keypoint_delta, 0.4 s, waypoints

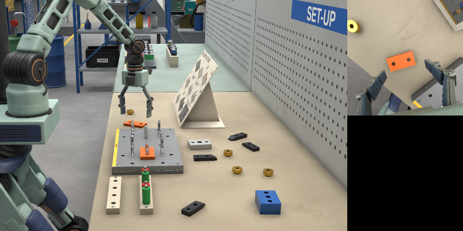R -152 569 1899, 1 100 -1, 91 -1 -41, 110. Base. Camera 630, 0 29 96, 100 -1 0

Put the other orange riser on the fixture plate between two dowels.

R497520513500499500502500505 B500500500
